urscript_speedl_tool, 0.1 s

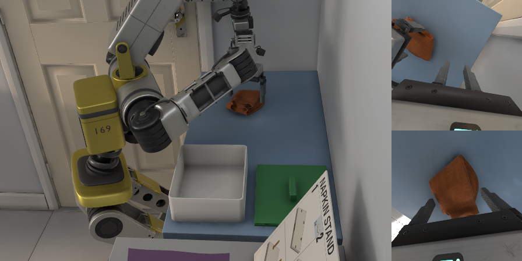R 103 899 1514, 0 100 0, 87 0 -50, 110. L 100 794 1671, 0 100 0, -3 0 100, 34. Base. Camera 936, -4 56 83, 100 8 0

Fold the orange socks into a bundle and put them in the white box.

speedl(in_tool([-0.001, -0.002, 0.059, 0.02, 0.03, -0.01]), a=5) # right
rq_move(0) # right
speedl(in_tool([0.000, 0.000, 0.000, 0.00, 0.00, 0.00]), a=5) # left
rq_move(176) # left
set_base([0.000, 0.000, 0.00])
